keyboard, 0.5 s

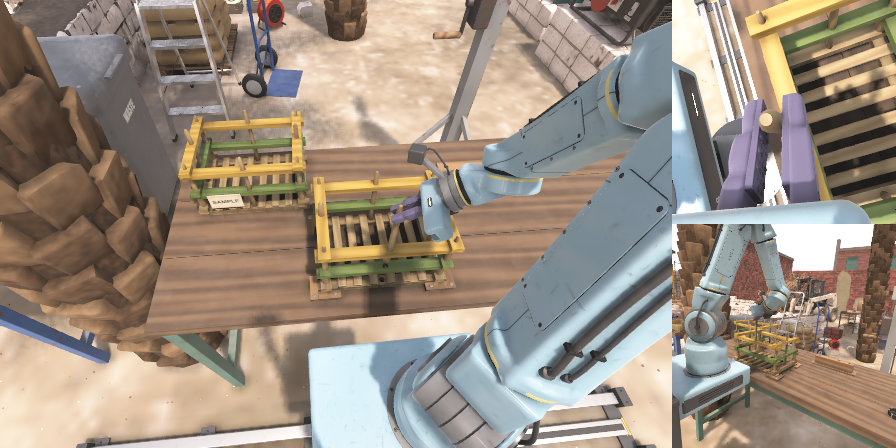R 114 466 361, -78 62 6, 7 -1 100, 10. Base. Head -6 54. Camera 755, 0 81 58, 100 0 0

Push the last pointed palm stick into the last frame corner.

> f60 x9
